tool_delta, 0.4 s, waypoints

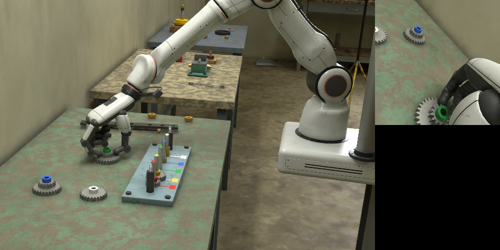R -210 619 1500, 0 99 -10, -90 -4 -43, 20, tips 23 38 154, 24 95 157, 9 62 106, -14 57 94, -30 56 84. Base. Camera 628, 2 32 95, 100 -5 0

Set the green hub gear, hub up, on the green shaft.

R500500502500500500483t502512496i503487494m500499495r500500496l500500496 B500500500
